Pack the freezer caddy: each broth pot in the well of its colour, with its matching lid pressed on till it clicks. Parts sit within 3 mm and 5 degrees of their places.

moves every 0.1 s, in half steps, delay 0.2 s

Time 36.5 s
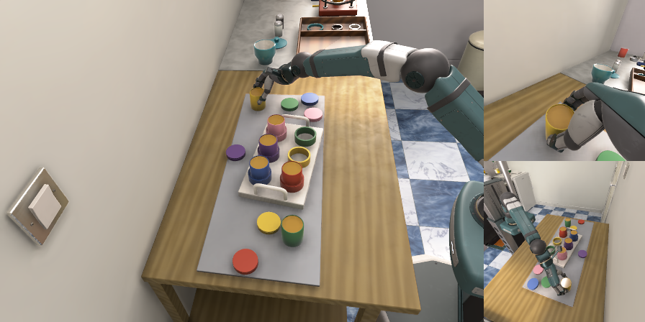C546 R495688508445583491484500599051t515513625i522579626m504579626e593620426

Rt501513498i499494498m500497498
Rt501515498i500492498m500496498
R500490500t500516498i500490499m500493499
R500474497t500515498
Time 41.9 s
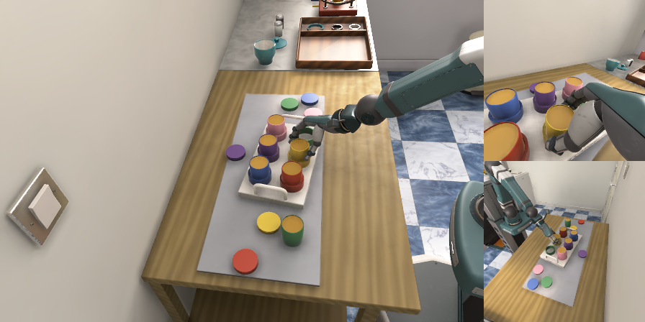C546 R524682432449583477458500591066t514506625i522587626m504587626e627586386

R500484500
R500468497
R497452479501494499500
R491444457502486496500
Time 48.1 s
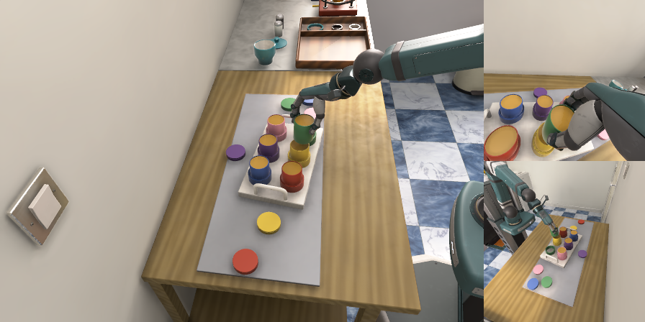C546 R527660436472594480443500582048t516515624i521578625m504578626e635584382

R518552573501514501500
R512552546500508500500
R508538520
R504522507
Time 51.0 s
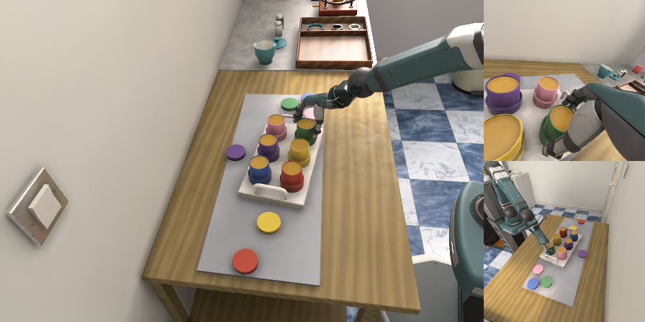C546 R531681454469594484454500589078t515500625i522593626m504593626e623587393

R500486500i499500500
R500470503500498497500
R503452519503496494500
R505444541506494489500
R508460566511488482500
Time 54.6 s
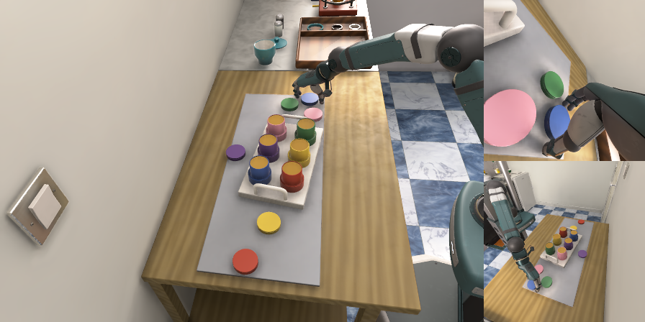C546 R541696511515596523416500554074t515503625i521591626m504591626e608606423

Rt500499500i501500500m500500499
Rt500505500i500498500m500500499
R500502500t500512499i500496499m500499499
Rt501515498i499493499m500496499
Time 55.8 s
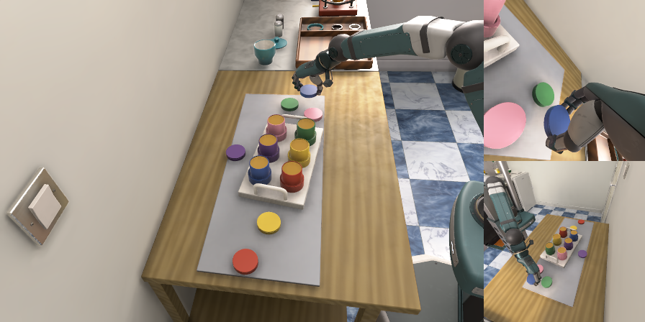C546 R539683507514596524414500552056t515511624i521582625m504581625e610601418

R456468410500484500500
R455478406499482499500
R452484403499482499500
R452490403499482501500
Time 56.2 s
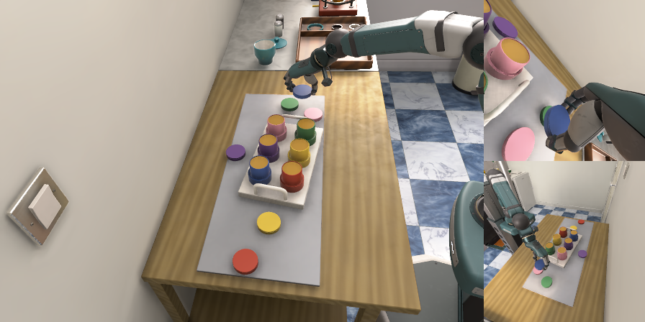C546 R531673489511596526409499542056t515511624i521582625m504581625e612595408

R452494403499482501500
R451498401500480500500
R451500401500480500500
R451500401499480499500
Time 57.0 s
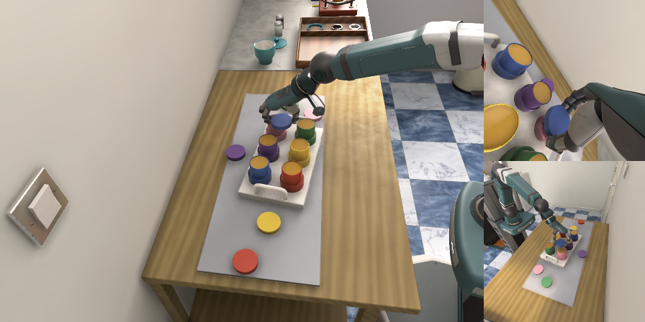C546 R511670449504596528401500514056t515511624i521582625m504581625e612591394

R454500404500480500500
R456500410499482501500
R465500423499486501500
R474500445500490500500
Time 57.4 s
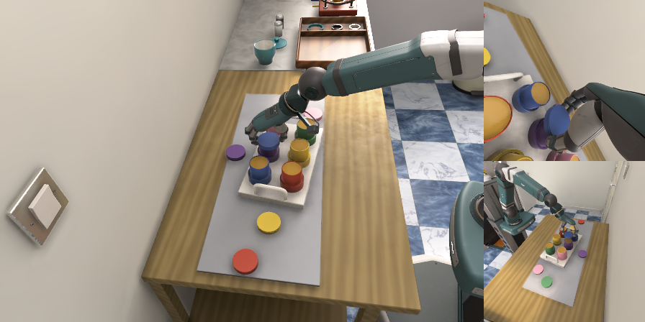C546 R501670429500596528400500499056t515511624i521582625m504581625e609592390

R483500467500494500500
hold
R500500494
hold
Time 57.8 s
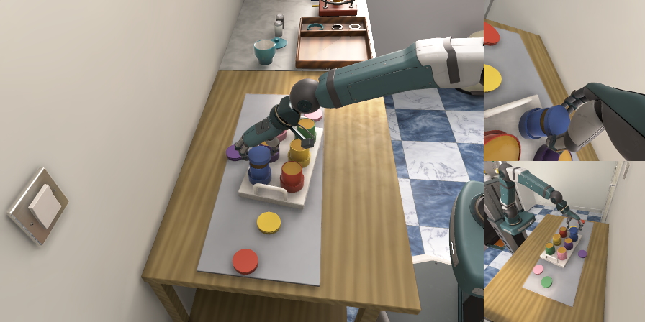C546 R495670417497596528400500491056t515511624i521582625m504581625e606593387

R499500499500500500500
R500506500t502525496i499483498m501490498
R500514500t503538491i499475495m501486497
R500520500t503540490i499474495m501485497
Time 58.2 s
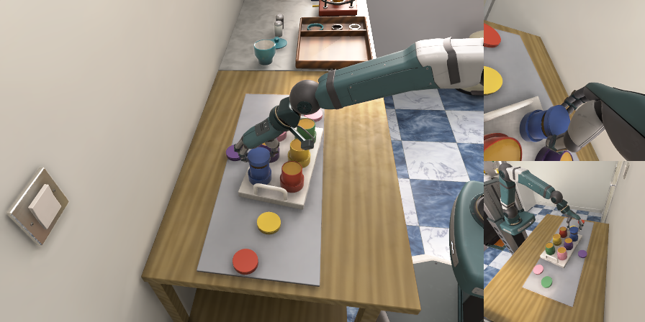C546 R495670416497596527400500491056t515511624i521582625m504581625e606593387

R500522500t503541490i499473495m500484497
R500524500t503541489
R500524500m500485497
R500524500
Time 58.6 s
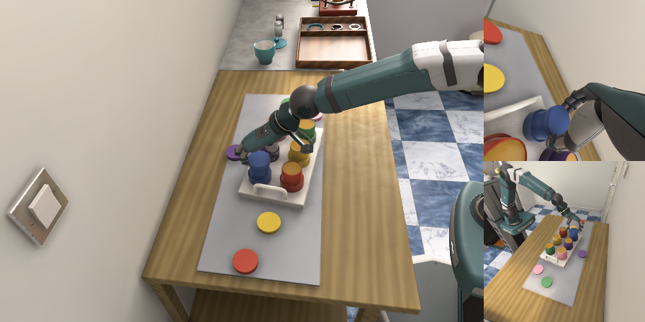C546 R495674416497596527400500491055t515511624i521581625m505580625e605593387

R501520501
R501522501
hold
hold
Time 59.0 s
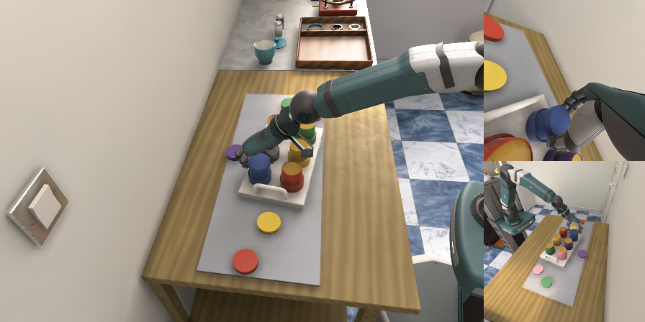C546 R495677416496596528400499491054t515512624i520581625m504581625e604594388

R500522500
R500524500
R501524501
R501522501
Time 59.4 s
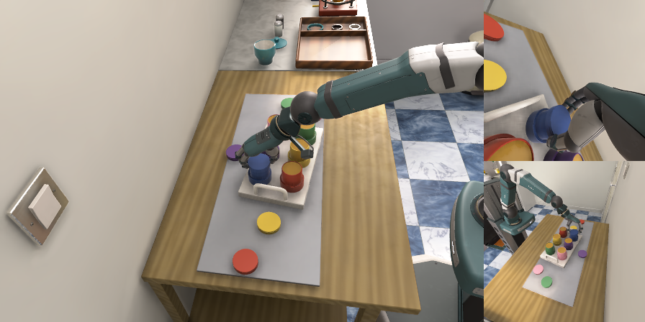C546 R495677416496596528400498491054t514512624i520581625m504581625e604594388

R501510501
R501496501
R501480501
R503464500
R501470501
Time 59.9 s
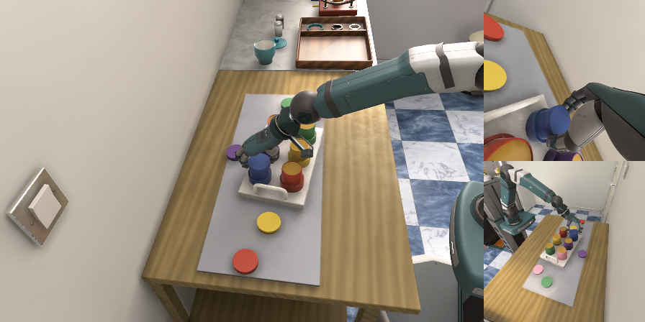C546 R495677416497596528400499491055t515511624i520581625m504581625e605594387

R500488500
hold
hold
R501510501
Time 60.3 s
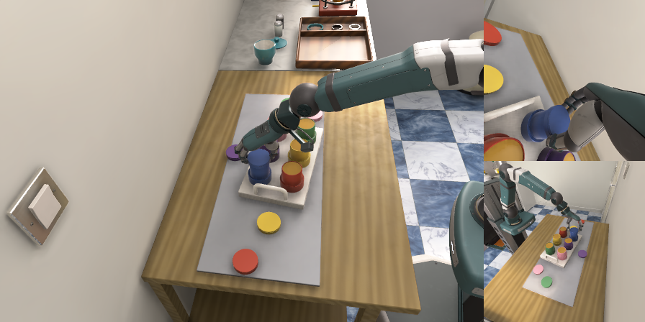C546 R495672416497596527400500491055t515511624i521581625m504581626e606593387

R500522500
R500524500
R500518500t502541489i500473494
hold
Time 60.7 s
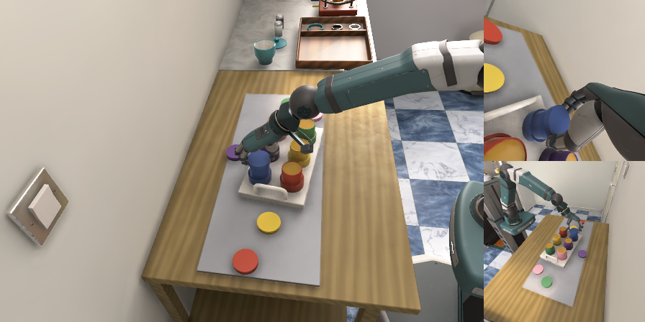C546 R495674416497596527400500491055t515511624i521581625m504581626e605593387

hold
hold
R503502500t502531494i499480497m500488498
Rt500511499i500493499m500496499
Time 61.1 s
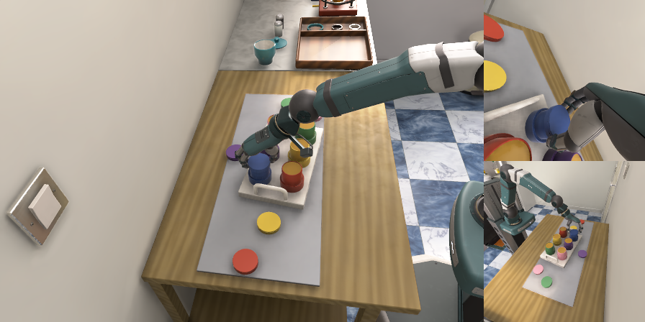C546 R495676416497596527400500491055t514511624i522581625m504581626e604594388

Rt500499500i500501500m500501500
Rt500497500i500503500m500503500
Rt500495500i500504500m500504500
R500500500t501486499i500514500m500514500
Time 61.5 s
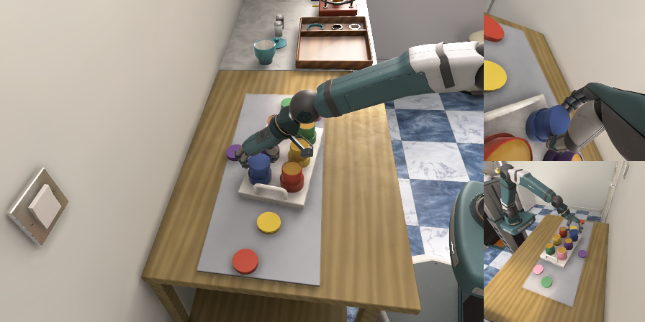C546 R495677416497596527400500491058t514510624i522583625m504583626e605593387

Rt501490500m500512500
Rt501495500i500505500m500506500
R500498500t500501500m500499499
R500486497i500497500
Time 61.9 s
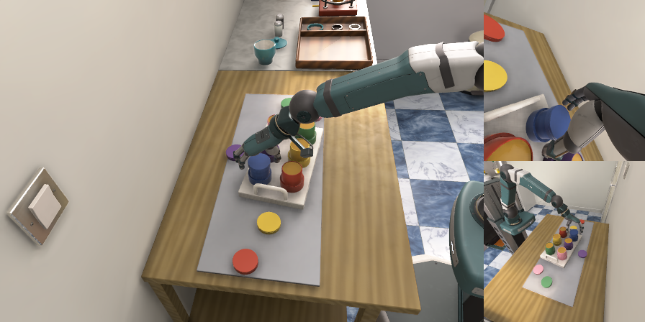C546 R495677416497596527400500491082t515498624i522596626m504595626e604593387

R498474489500498500500
R494476457500492500500
R488484424500486500500
R485492403500482500500
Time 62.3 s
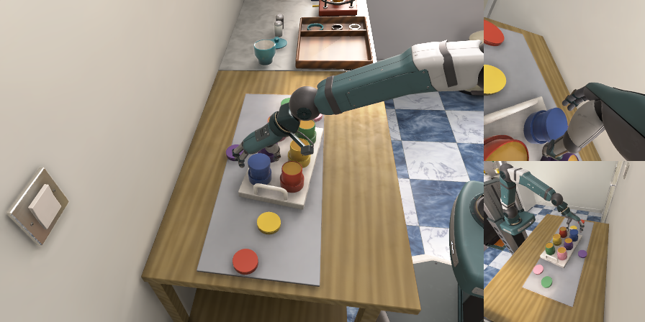C546 R494673414497596527401500489078t515500624i521593626m504593625e605593387

R482498394500480500500
R482504392500480500500
R481506390500480500500
R483510389500480500500
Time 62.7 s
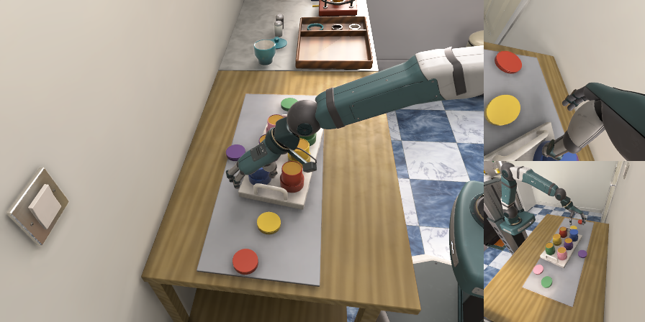C546 R491672394493596527403500476078t515500624i522593626m504593625e605593382

R483518389500480500500
R484526393500482500500
R485534397499482501500
R486550410499484501500
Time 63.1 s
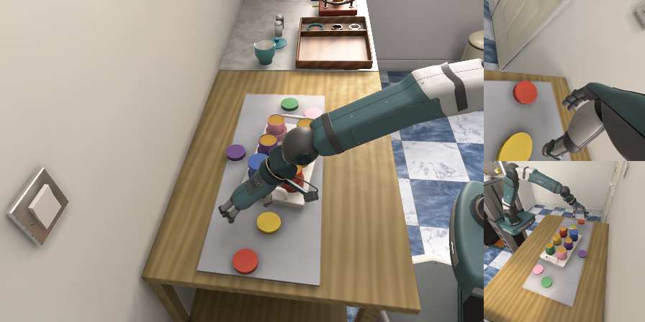C546 R487675371489596526408500461078t515500624i522593626m504593625e602594377

R489560429500488500500
R495554456
R500538479499498501500
R500520492
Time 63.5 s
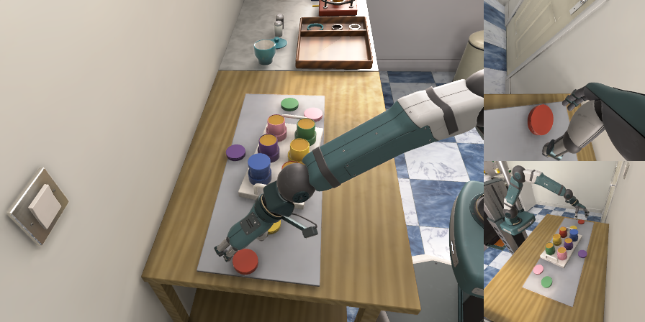C546 R484686354487596525412500452078t515500624i522593626m504593625e595598371

R500508497500500500500
hold
hold
R500516500
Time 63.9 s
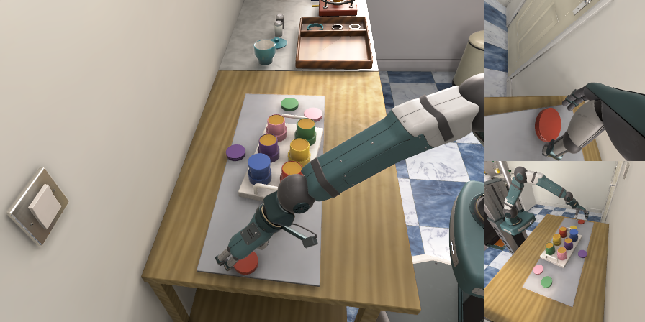C546 R484690353487596524412500452078t515500624i522593626m504593625e593600370

R500532500
R500534500
R500522500
R503512500
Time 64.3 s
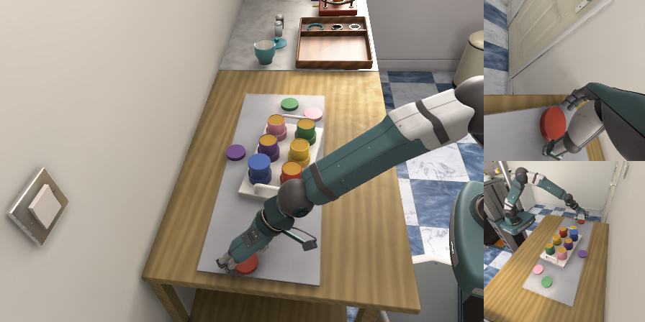C546 R484694353487596524412500452078t515500624i522593626m504593625e592601370

hold
R500500500
hold
Rt500507500i500495500m500494500
Rt500513500i500489500m500488500
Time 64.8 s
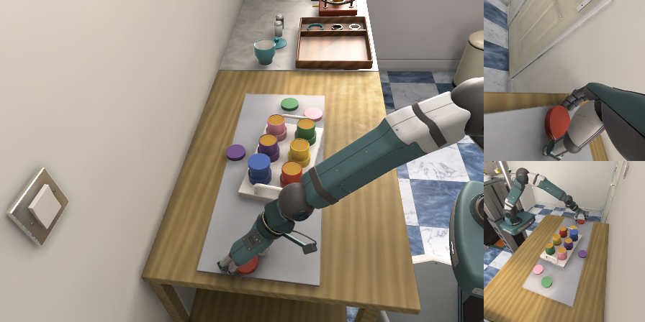C546 R484696353487596524412500452078t515500624i522593626m504593625e591602369

Rt500513500i500489500m500488500
Rt500512500i500489500m500488500
Rt500501500i500501500m500499500
Rt500507500i500499500m500499500
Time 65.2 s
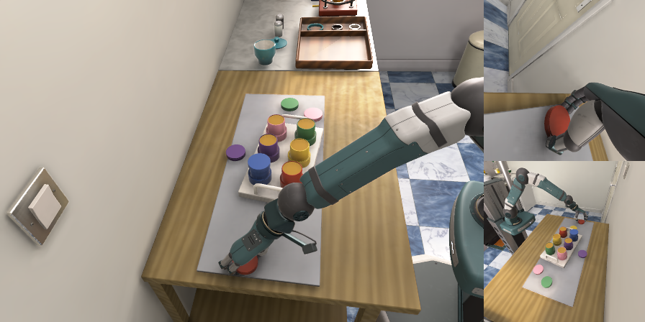C546 R484696353487596524412500452058t515510624i521584626m504583625e591602369

Rt500514499i499495500m500498499
Rt501515499i499493500m500496499
R500498500t501515499i499491500m501493499
R501484501i500490499m501492499
R501466504
R509440516500502500500i500491499
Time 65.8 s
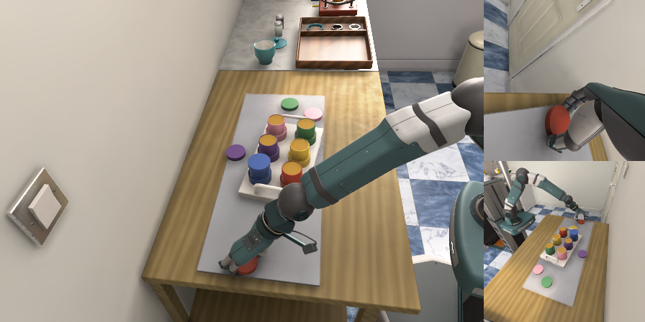C546 R484696353487596524412500452057t515512624i521584626m504584625e591602369

R518420532500504500500
R530420554500508500500
R542432573500512500500
R548450586500516500500
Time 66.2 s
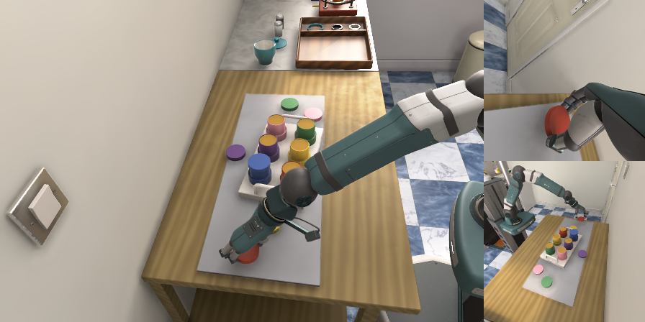C546 R486684356487596524412500453056t515511625i522582625m504583625e597597371

R552464593500518500500
R552476596500518497500
R553484600500520497500
R555490602500520500500
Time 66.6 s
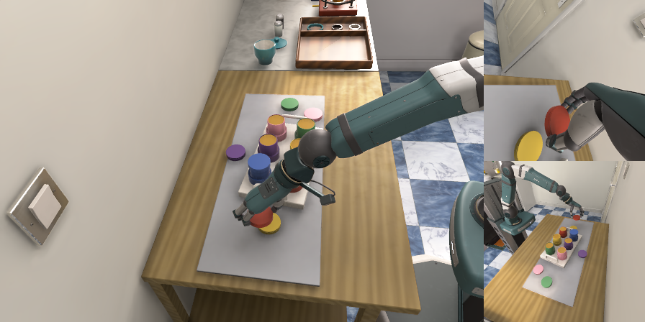C546 R496673373489596525407499463056t515511625i522582625m504583625e610590377

R555494602500520500500
R553498597501520499500
R548500591501520499500
R539500573500516500500
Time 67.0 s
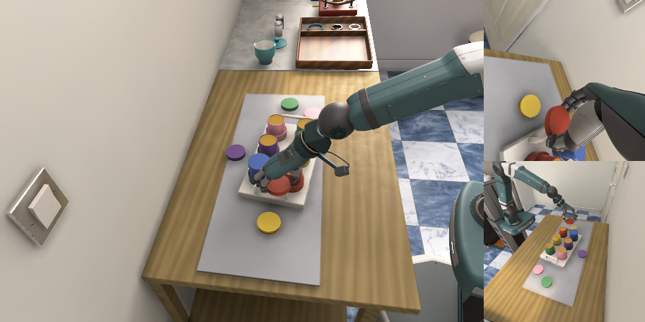C546 R508670393493596526403499477056t515511625i522582625m504583625e621587380

R526500549500510500500
R511500527501506499500
hold
hold
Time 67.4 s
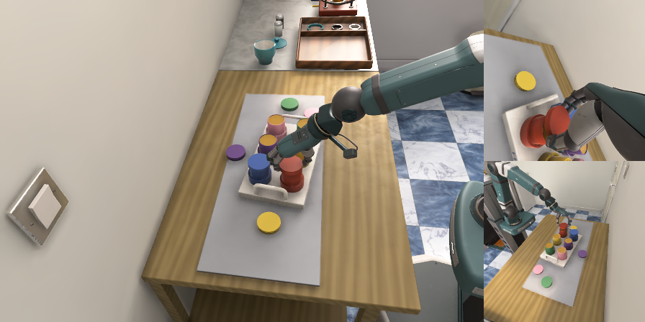C546 R516670408496596527401499489056t515511625i522582625m504583625e626586381

hold
R501510501t501520497i499490499m500492499
R501520501t502532493i499482497m500488497
R501524501t503540490i499476496m500485497
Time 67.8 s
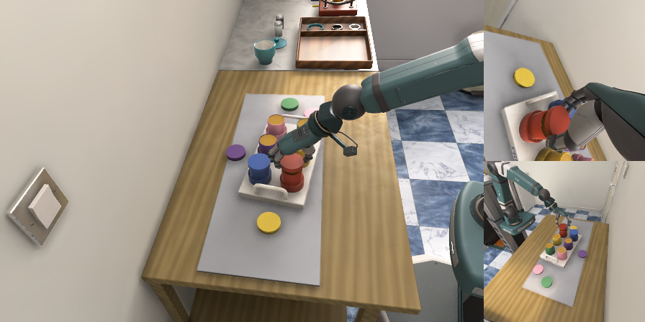C546 R517670409497596527401500489056t515511625i522582625m504583625e626586382

R500522500t503539489
R500522500t503541488i499475495m501483496
R500524500
R500522500i499474495
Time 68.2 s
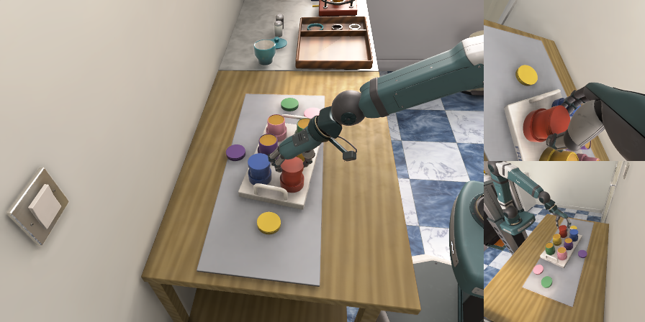C546 R517675409497596527401500490055t515513625i522582625m503582625e625586382

R500526500
R500526500
hold
R501512501
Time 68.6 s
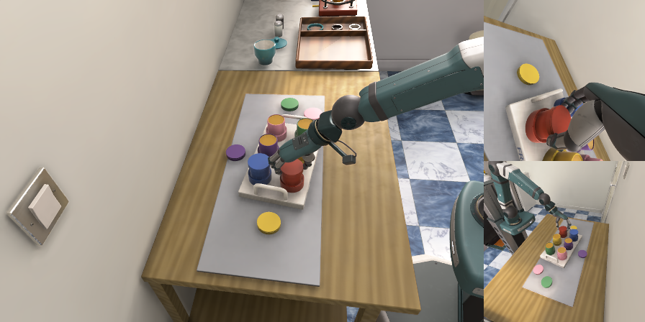C546 R517677409496596528401499489054t515513624i522581625m504582625e623586382

R501494501
R500478500
R500464500
R501470499
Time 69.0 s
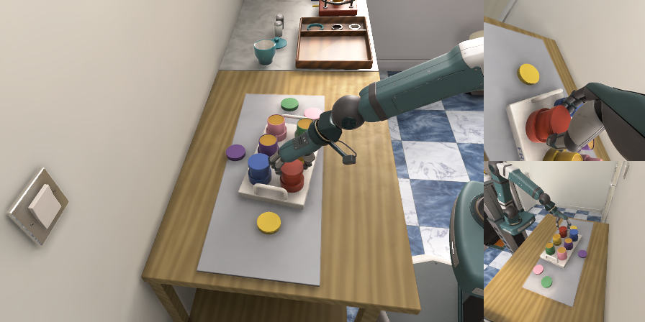C546 R517677409497596528401499490054t515513624i522581625m504582625e624586382

hold
R501496501
hold
hold
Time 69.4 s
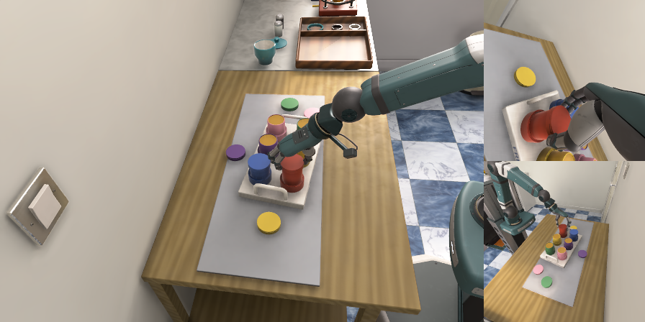C546 R517672409497596527401500489054t515513624i522581625m504582625e626586382

hold
R500512500
R500524500
R500526500
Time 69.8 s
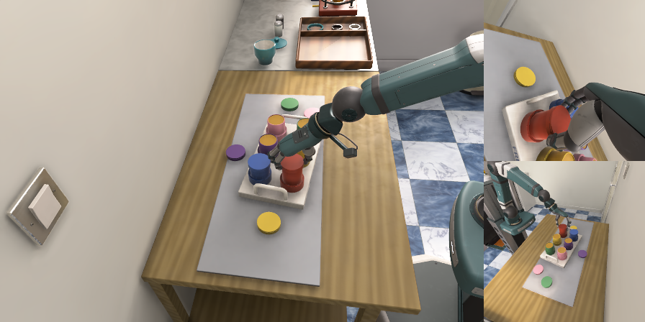C546 R517672409497596527401500490054t515513624i522581625m504582625e626586382

R501518501
hold
R503502500
hold
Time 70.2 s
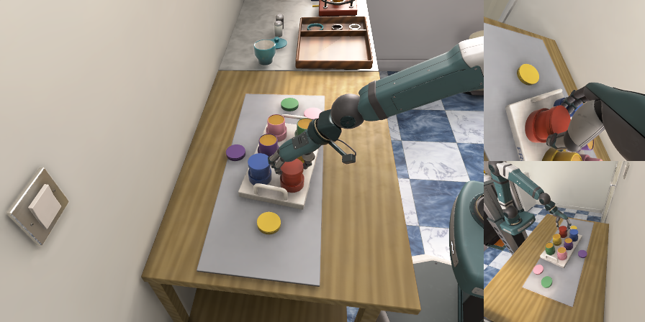C546 R517677409497596527401500490054t515513624i522581625m504582625e624586382

hold
R500502500t501531493i498481497m501488498
Rt500511499i499494500m500496500
Rt500499500i500501500m500501500
Rt500497500i501503500m500503500
Rt500496500i501505500m500505500
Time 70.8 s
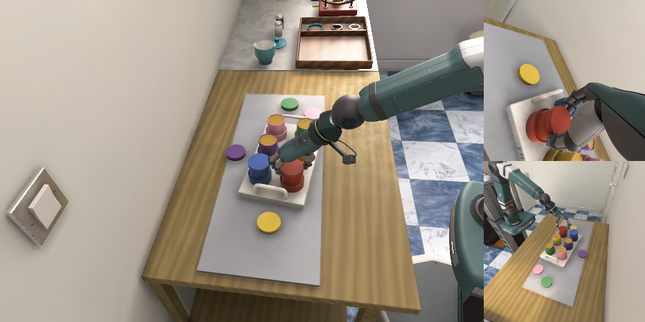C546 R517677409497596527401500489055t515512624i522581625m504582625e624586382

Rt500486499i500514500m500515500
Rt500488499i499510500m500510500
Rt500494500i499505500m500504500
R500496500i499499500
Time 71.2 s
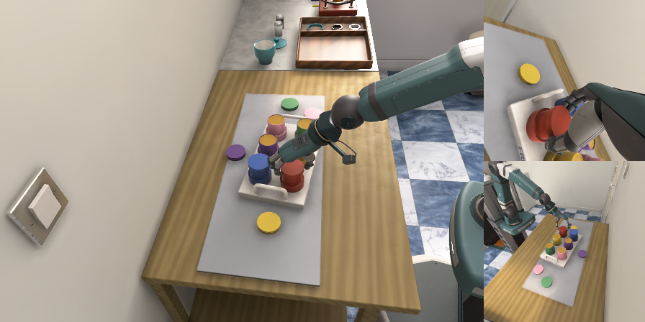C546 R517677409497596527401500489069t515506624i523589626m504589625e624586382

R500486500t500502501
R497474494500498500500
R483468472500494500500t500501500
R467470446497490500500
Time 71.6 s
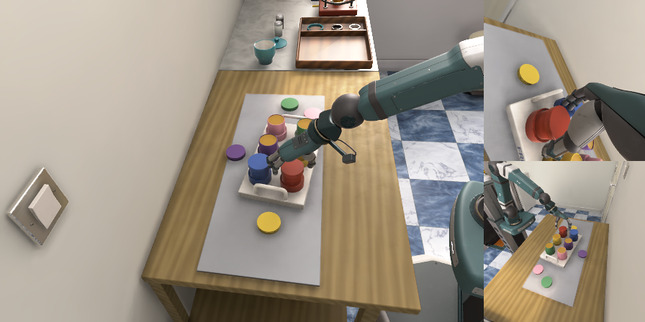C546 R517676409497596527401500489079t515499624i521593626m504594625e624586382

R455488424497486500500
R449508414497484500500
R447528413497484500500
R453546419497486500500
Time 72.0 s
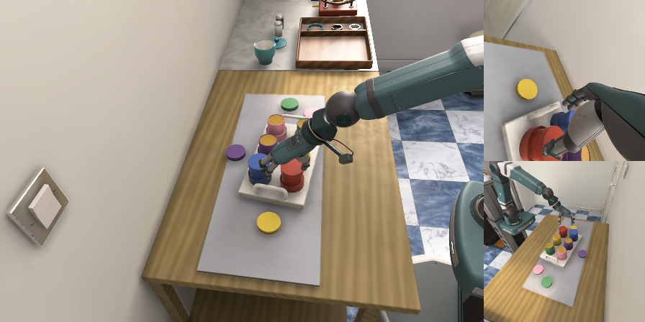C546 R511670399495596526402500483078t515500624i521593626m504594625e622586381

R463564436497490500500
R477574456497494500500
R488562475
R496542487
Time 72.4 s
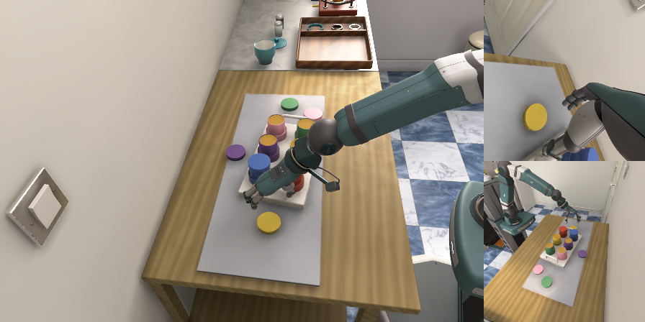C546 R501680383494597524404500473078t515500624i521593626m504594625e611590379

R500520494
hold
hold
hold
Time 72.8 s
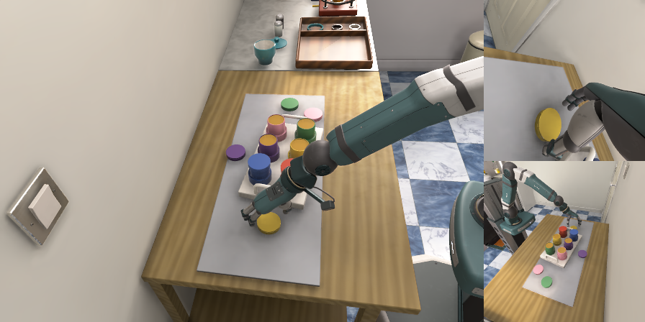C546 R499689380493597523404500472078t515500624i521593626m504594625e605592378

R500516500
R500532500
R500534500
R500526500
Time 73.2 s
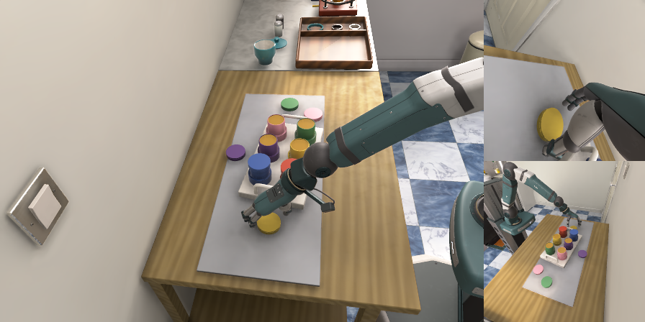C546 R499692380493597523404500472078t515500624i521593626m504594625e605593378

R500512500
hold
hold
Rt500506500i500495500m500494500
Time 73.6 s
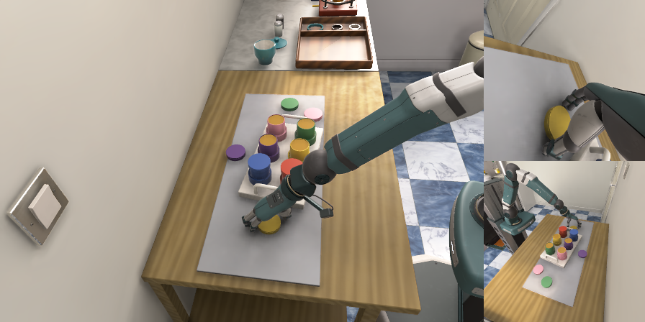C546 R499696380493597523404500472078t515500624i521593626m504594625e602594378

R500500500t500512500i500489500m500488500
Rt500512500i500489500m500488500
Rt500511500i500489500m500488500
Rt500501500i500500499m501500500
Rt500506500i500498500m500500499
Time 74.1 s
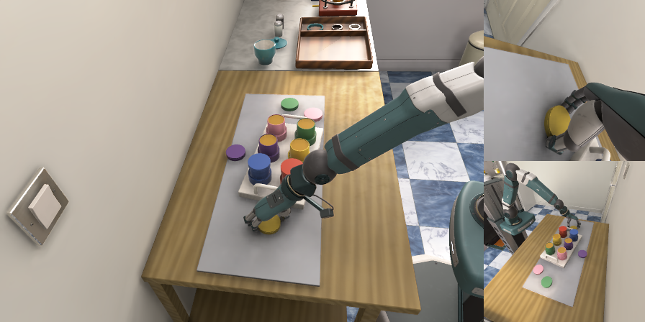C546 R499696380493597523404500472058t515510624i521583626m504583626e602594378

Rt500513499i500495500m500499499
Rt501514499i500492500m500496499
R500498500t501514498i499490499m500493499
R501486501t501514499i499489499m500492499
R501466501
